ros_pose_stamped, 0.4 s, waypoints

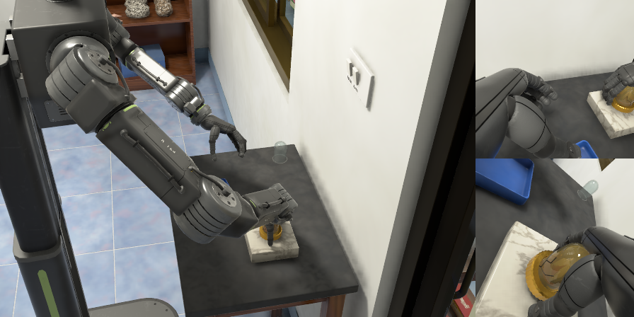R 455 -134 49, -1 -3 -100, 34 94 -3, 63, tips 13 1 105, 18 77 105, 3 77 105, -11 77 102, -23 77 91. L 392 72 148, 0 -68 -73, -100 0 0, 62, tips 13 -2 105, 18 -76 105, 3 -77 105, -10 -77 102, -24 -79 90. Base. Camera 127 -1109 1088, 19 76 -62, 97 -24 0
right_pose: {position: {x: 0.4553, y: -0.1343, z: 0.0485}, orientation: {x: -0.172, y: -0.985, z: 0.016, w: 0.000}}
right_gripper: {position: 0.0633}
right_thumb: {thumb_x: 0.0127, thumb_y: 0.0010, thumb_z: 0.1045}
right_index: {index_x: 0.0180, index_y: 0.0768, index_z: 0.1053}
right_middle: {middle_x: 0.0032, middle_y: 0.0770, middle_z: 0.1054}
right_ring: {ring_x: -0.0110, ring_y: 0.0773, ring_z: 0.1021}
right_little: {little_x: -0.0227, little_y: 0.0766, little_z: 0.0908}
left_pose: {position: {x: 0.3921, y: 0.0716, z: 0.1482}, orientation: {x: 0.659, y: -0.657, z: 0.258, w: 0.259}}
left_gripper: {position: 0.0618}
left_thumb: {thumb_x: 0.0127, thumb_y: -0.0023, thumb_z: 0.1046}
left_index: {index_x: 0.0176, index_y: -0.0763, index_z: 0.1055}
left_middle: {middle_x: 0.0034, middle_y: -0.0771, middle_z: 0.1052}
left_ring: {ring_x: -0.0104, ring_y: -0.0771, ring_z: 0.1021}
left_little: {little_x: -0.0236, little_y: -0.0786, little_z: 0.0901}
base: {forward: 0.0000, left: 0.0000, turn_left: 0.000}

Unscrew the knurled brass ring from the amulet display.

right_pose: {position: {x: 0.4541, y: -0.1301, z: 0.0503}, orientation: {x: -0.538, y: -0.843, z: 0.002, w: 0.001}}
right_gripper: {position: 0.0626}
right_thumb: {thumb_x: 0.0125, thumb_y: 0.0015, thumb_z: 0.1045}
right_index: {index_x: 0.0179, index_y: 0.0760, index_z: 0.1053}
right_middle: {middle_x: 0.0032, middle_y: 0.0766, middle_z: 0.1054}
right_ring: {ring_x: -0.0110, ring_y: 0.0775, ring_z: 0.1021}
right_little: {little_x: -0.0235, little_y: 0.0764, little_z: 0.0909}
left_pose: {position: {x: 0.3922, y: 0.0716, z: 0.1481}, orientation: {x: 0.659, y: -0.657, z: 0.258, w: 0.259}}
left_gripper: {position: 0.0619}
left_thumb: {thumb_x: 0.0129, thumb_y: -0.0020, thumb_z: 0.1046}
left_index: {index_x: 0.0176, index_y: -0.0766, index_z: 0.1055}
left_middle: {middle_x: 0.0034, middle_y: -0.0768, middle_z: 0.1052}
left_ring: {ring_x: -0.0105, ring_y: -0.0769, ring_z: 0.1022}
base: {forward: -0.0001, left: 0.0000, turn_left: 0.000}
